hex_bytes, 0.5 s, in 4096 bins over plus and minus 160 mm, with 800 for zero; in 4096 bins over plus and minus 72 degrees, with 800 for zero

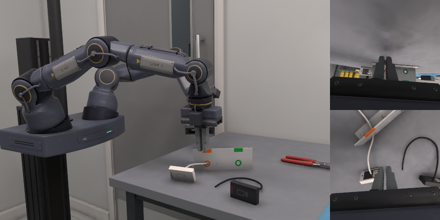R 104 258 936, 5 100 8, 84 0 -54, 5. L 127 330 1193, 0 68 -73, 100 0 0, 4. Camera 1158, 0 15 99, 100 3 0

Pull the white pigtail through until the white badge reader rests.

7D280C7FF7F57F5845FB39A7802646800800800F51
